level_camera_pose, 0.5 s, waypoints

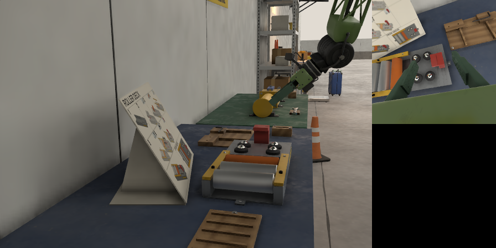R 288 188 1240, -72 65 23, 30 0 95, 80. Base. Camera 384, -1 21 98, 100 3 0
R572547560428565523530500595080 B500500500

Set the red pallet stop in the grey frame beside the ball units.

R577541559428566522530500595080
